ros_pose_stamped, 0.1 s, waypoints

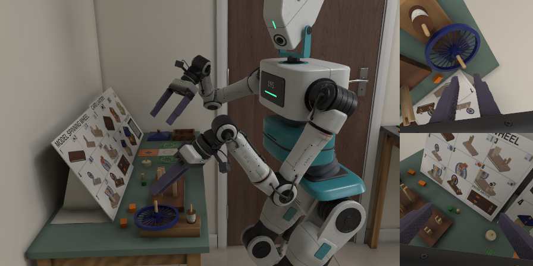R 514 -175 993, 66 24 -71, 34 -94 0, 128. L 575 222 891, 71 -16 -68, 52 77 36, 29. Base. Camera 646 1153 1354, -20 -93 -31, -98 21 -2
right_pose: {position: {x: 0.5143, y: -0.1748, z: 0.9930}, orientation: {x: -0.910, y: -0.162, z: -0.377, w: 0.065}}
right_gripper: {position: 0.1280}
left_pose: {position: {x: 0.5754, y: 0.2222, z: 0.8906}, orientation: {x: 0.331, y: 0.855, z: 0.060, w: 0.395}}
left_gripper: {position: 0.0290}
base: {forward: 0.0000, left: 0.0000, turn_left: 0.000}

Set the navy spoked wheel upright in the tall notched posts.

right_pose: {position: {x: 0.5143, y: -0.1747, z: 0.9935}, orientation: {x: -0.908, y: -0.165, z: -0.378, w: 0.069}}
left_pose: {position: {x: 0.5801, y: 0.2307, z: 0.8947}, orientation: {x: 0.175, y: 0.906, z: -0.031, w: 0.383}}
